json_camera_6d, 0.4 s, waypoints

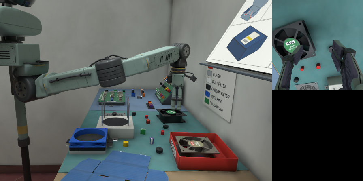R 185 64 993, -4 98 21, -13 20 -97, 67. Base. Camera 366, 3 -98 -21
{"arm": {"position": [0.185, 0.064, 0.993], "rotation": [0.991, 0.062, -0.117, -0.128, 0.203, -0.971], "gripper": 0.067}, "base": [0.000, 0.000, 0.000]}

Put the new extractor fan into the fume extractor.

{"arm": {"position": [0.179, 0.047, 1.072], "rotation": [0.961, -0.027, 0.274, 0.273, 0.210, -0.939], "gripper": 0.067}, "base": [0.000, 0.000, 0.000]}
